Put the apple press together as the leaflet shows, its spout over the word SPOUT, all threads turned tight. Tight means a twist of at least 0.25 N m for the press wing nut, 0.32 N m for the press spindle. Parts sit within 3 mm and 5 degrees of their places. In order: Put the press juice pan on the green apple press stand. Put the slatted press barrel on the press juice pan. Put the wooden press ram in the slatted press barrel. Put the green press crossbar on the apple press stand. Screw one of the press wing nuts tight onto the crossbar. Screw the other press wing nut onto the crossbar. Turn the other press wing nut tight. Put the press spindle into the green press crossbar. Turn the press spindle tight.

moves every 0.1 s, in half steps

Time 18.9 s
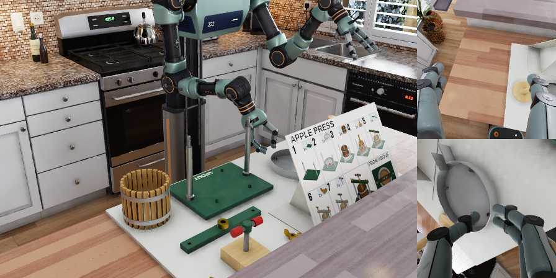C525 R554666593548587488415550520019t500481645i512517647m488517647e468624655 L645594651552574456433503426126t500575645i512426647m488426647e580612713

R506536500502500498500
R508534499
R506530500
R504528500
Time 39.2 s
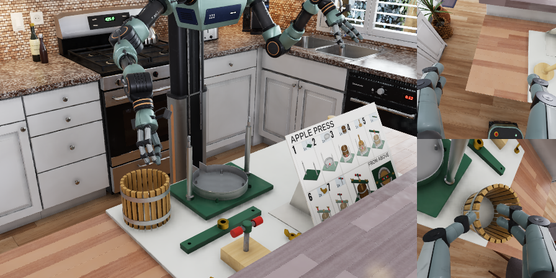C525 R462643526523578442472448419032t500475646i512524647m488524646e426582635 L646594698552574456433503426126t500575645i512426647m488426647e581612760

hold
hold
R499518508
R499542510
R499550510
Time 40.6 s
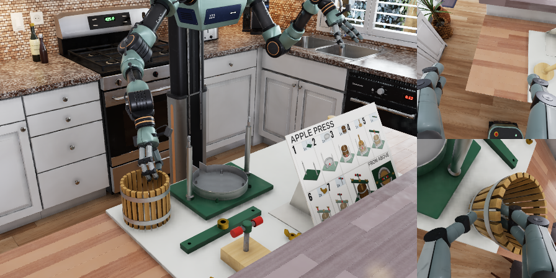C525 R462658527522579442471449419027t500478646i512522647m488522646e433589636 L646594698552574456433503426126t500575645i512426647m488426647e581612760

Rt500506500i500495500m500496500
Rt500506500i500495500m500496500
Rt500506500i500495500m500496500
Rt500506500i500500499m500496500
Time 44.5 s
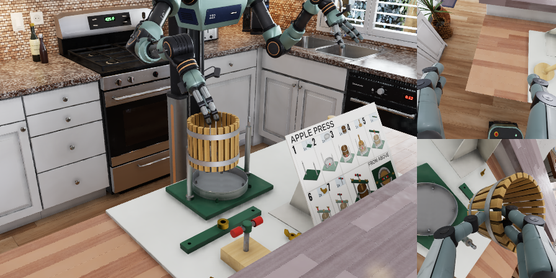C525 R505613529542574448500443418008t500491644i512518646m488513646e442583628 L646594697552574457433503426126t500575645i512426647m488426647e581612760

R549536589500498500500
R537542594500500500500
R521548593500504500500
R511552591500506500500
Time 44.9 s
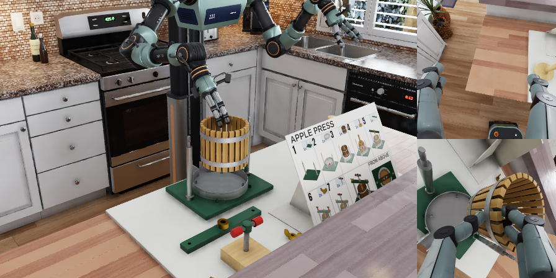C525 R512624548541575448499443418008t500491644i512518646m488512646e435589635 L646594698552574457433503426126t500575645i512426647m488426647e581612760

R502560588500508502500
R496564581500510502500
R494570561500510500500
R495564538498510500500
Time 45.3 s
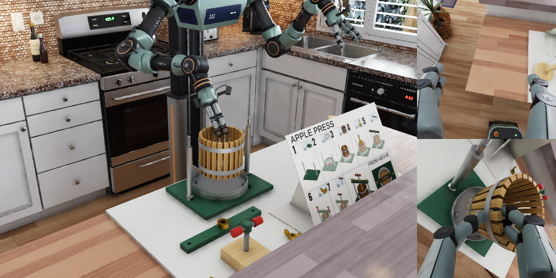C525 R511639562537576446494444417008t500491644i512518646m488512646e429595644 L646594698552574456433503426126t500575645i512426647m488426647e581612760

R497538518498506500500
R499510508
hold
hold
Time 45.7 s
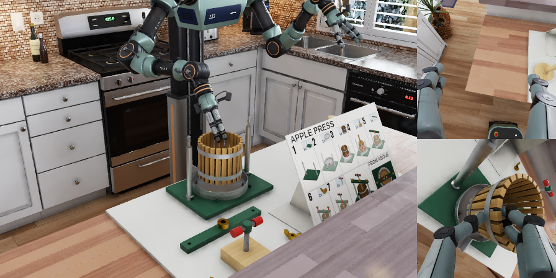C525 R511642563535576445492444417008t500491644i512518646m488512646e429598647 L646594697552574456433503426126t500575645i512426647m488426647e581612760

R498498504 L498498506
R498502504500500498500t500518491i500479490
R498510504
R498516504498500500500
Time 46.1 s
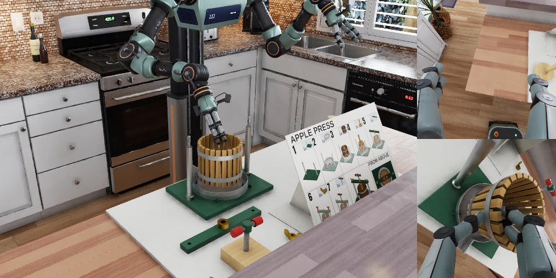C525 R511644563536576446492445417008t500490644i512518646m488512646e430599648 L646594698552574456433503426126t500575645i512426647m488426647e581612760

R500522504
R500522504
R500522506
R498520504
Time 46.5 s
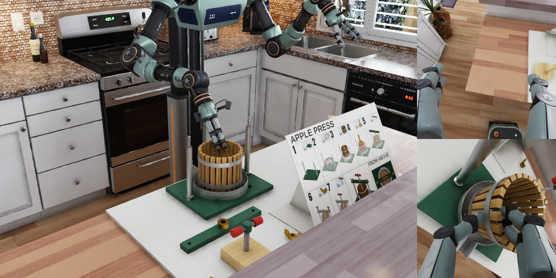C525 R511651563536576446492445417008t500490644i512518646m488512646e432602650 L646594698552574456433503426126t500575645i512426647m488426647e581612760

R498512504
hold
hold
hold
R500498502500500500500t500514494i500484493m500486493
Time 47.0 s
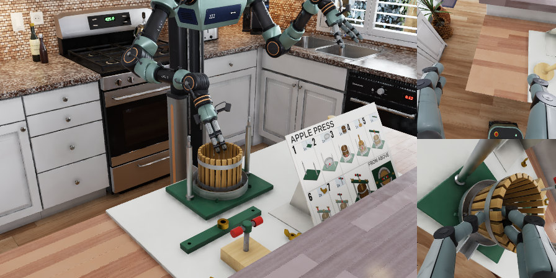C525 R511652563536576446492445417008t500490644i512518646m488512646e433603651 L646594698552574456433503426126t500575645i512426647m488426647e581612760

Rt500505498i500494498m500495498
Rt500499500i500501500m500501500
Rt500498500i500502500m500502500
Rt500497500i500503500m500503500
Rt500496500i500503499m500503499
Rt500483501i500511500m500512500
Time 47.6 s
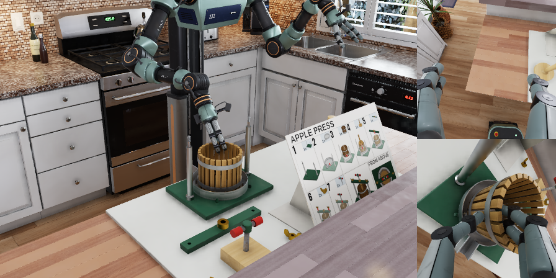C525 R511652563536576446492445417015t500487644i512522647m488516646e433603651 L646594698552574456433503426126t500575645i512426647m488426647e581612760

Rt500480501i500513500m500515500
Rt500485500i500508500
Rt500494500i500502500
R498492502i500499500
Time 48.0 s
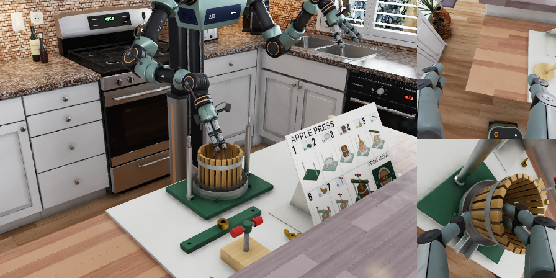C525 R511652563536576446492445417046t500468645i512532647m488530646e433603651 L646594698552574456433503426126t500575645i512426647m488426647e581612760

R498468502
R500442504
R505422508502504500500
R511412511506506500500
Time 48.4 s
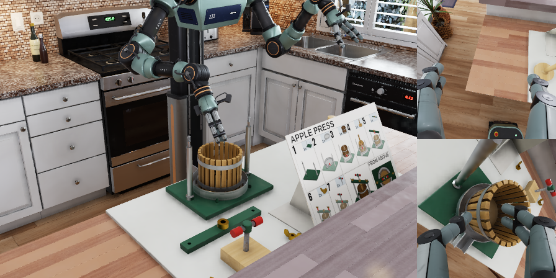C525 R511642564535576446491445417046t500468645i512531647m488531646e430598647 L646594698552574456433503426126t500575645i512426647m488426647e581612760

R528410524510508499500
R547416537514508497500
R563430546516508497500
R576444551516506497500
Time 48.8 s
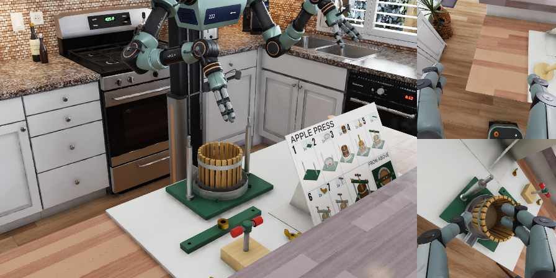C525 R520625570534581451485453413046t500468645i512531647m488531646e437599643 L645594698552574456433503426126t500575645i512426647m488426647e581612760

R586460554516504495500
R590474554516502495500
R590486552516502497500
R592494549516502497500
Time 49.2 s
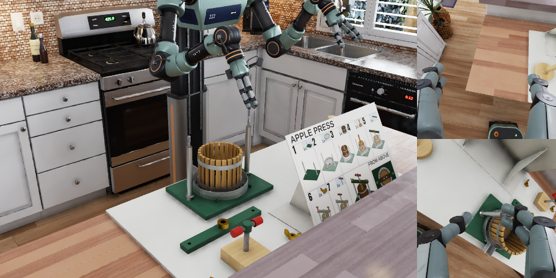C525 R539620581535585460482465408046t500468645i512531647m488531646e462608647 L646594698552574457433503426126t500575645i512426647m488426647e581612760

R596502549518502497500
R596508547518500497500
R594512545516500497500
R591514543514500499500
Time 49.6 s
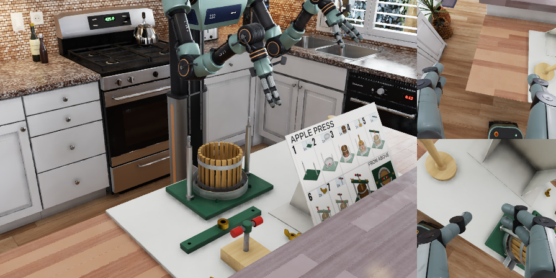C525 R560621591537588471481477405046t500468645i512531647m488531646e486610654 L646594698552574456433503426126t500575645i512426647m488426647e581612760

R592518545516500499500
R594520545516502497500
R592520545514502497500
R592520545512502499500
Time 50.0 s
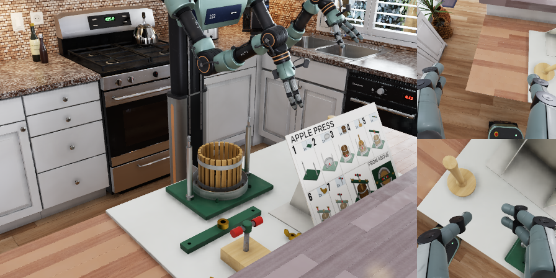C525 R577625600537591480480487403046t500468645i512531647m488531646e504605661 L646594698552574456433503426126t500575645i512426647m488426647e581612760

R592520545512502499500
R589522544512502497500
R585520542512502497500
R575518539512500497500
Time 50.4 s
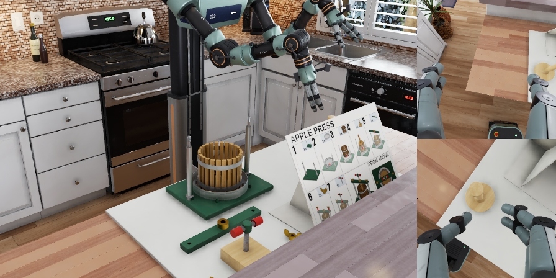C525 R599631610537592489478497402046t500468645i512531647m488531646e516597665 L646594698552574456433503426126t500575645i512426647m488426647e581612760

R546510525
hold
hold
hold
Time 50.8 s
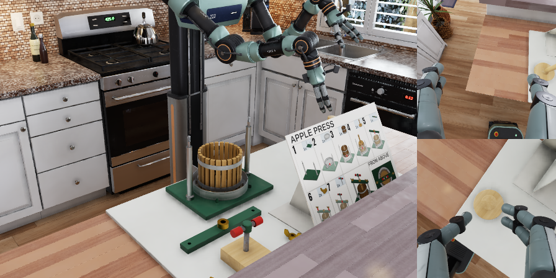C525 R606633614538592492478500402046t500468645i512531647m488531646e520594665 L646594698552574456433503426126t500575645i512426647m488426647e581612760

hold
hold
R498500500
R498500498
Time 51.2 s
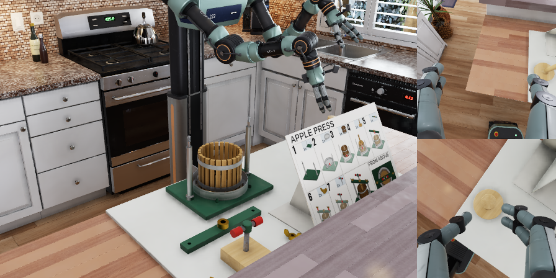C525 R605633613538592492479500402046t500468645i512531647m488531646e520594665 L646594698552574456433503426126t500575645i512426647m488426647e581612760

hold
R496498500
hold
hold
R504516500500502500500
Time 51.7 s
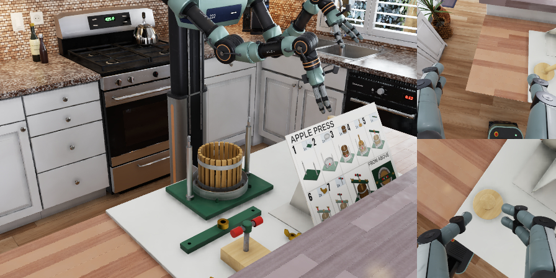C525 R605633613538592492479500402046t500468645i512531647m488531646e519594665 L646594698552574456433503426126t500575645i512426647m488426647e581612760

R510534497
R514540497
R512534497500500500500
R510530499
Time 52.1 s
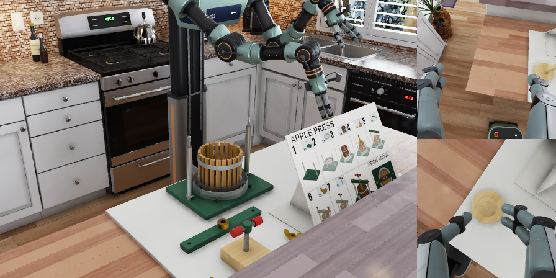C525 R608641612538592492478500403046t500468645i512531647m488531646e521592663 L646594698552574456433503426126t500575645i512426647m488426647e581612760

R508528499
R508526499
R508522499
R504514500
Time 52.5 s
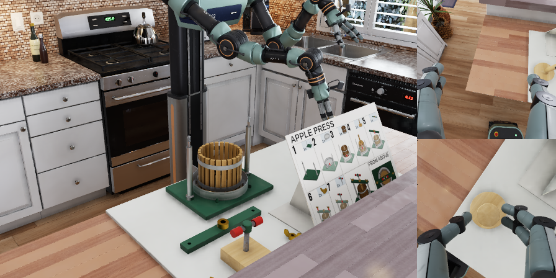C525 R611647612538592492478500403046t500468645i512531647m488531646e522588661 L646594698552574456433503426126t500575645i512426647m488426647e581612760

hold
hold
hold
hold
hold
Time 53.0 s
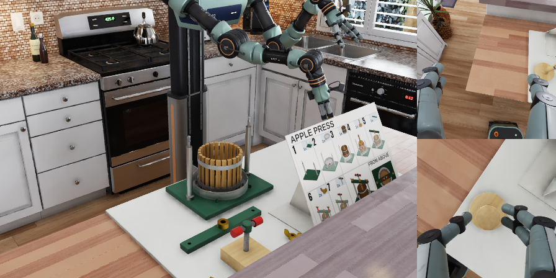C525 R611648612538592492478500403046t500468645i512531647m488531646e523588661 L646594698552574456433503426126t500575645i512426647m488426647e581612760

hold
R496498504
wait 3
Rt500504500i500495500m500495500
hold
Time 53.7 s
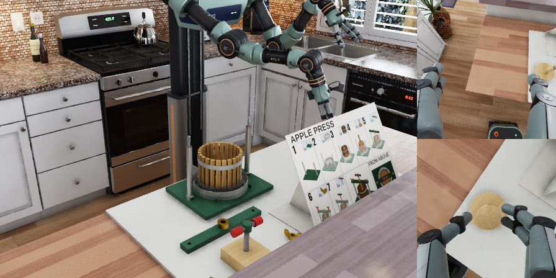C525 R611648612538592492478500403044t500469645i512530647m488530646e523588661 L646594698552574456433503426126t500575645i512426647m488426647e581612760

Rt500504500i500495500m500495500
Rt500504500i500495500m500495500
Rt500504500i500495500m500496500
Rt500504500i500495500m500496500
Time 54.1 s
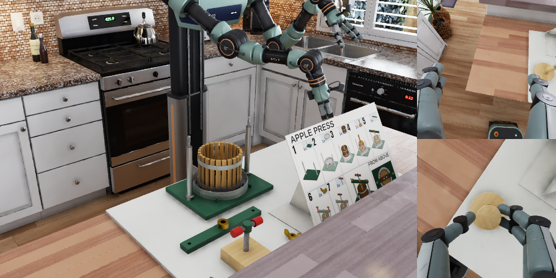C525 R611648612538592492478500403034t500474645i512525647m488525646e523588661 L646594698552574456433503426126t500575645i512426647m488426647e581612760

Rt500504500i500495500m500496500
Rt500504500i500495500m500496500
Rt500504500i500498500m500496500
Rt500504500i500501500m500496500
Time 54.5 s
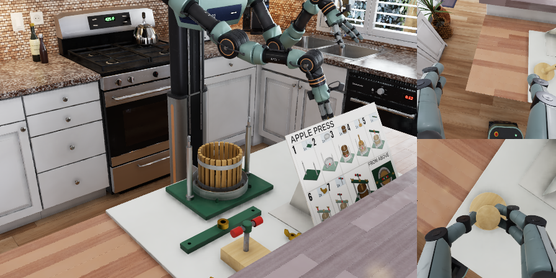C525 R611648612538592492478500403024t500479645i512520647m488520646e523588661 L646594698552574456433503426126t500575645i512426647m488426647e581612760

R496496502t500504500i500501500m500495500
Rt500504500m500501500
Rt500501500i500498500m500499500
Rt500503499i500495499m500495499
Rt500507497i500492498m500491497
